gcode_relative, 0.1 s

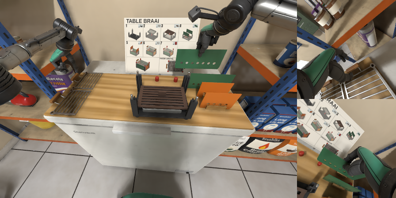R 656 -164 187, 16 -1 -99, 99 0 16, 0, tips 16 41 123, 24 52 126, 6 52 125, -10 41 57, -22 41 52. L 657 483 76, -1 -4 -100, 0 -100 4, 48, tips 15 -15 124, 24 -78 125, 7 -78 125, -10 -40 66, -21 -39 59. Base. Head 5 36. Camera 164 8 400, 69 8 -72, 9 -100 -2

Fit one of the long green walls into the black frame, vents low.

T1 G91 G1 X-9.7 Y17.7 Z11.7 A0.0 B-0.2 C0.4 S0.0
T2 G91 G1 X0.0 Y0.0 Z0.0 A0.0 B0.0 C0.0 S47.7
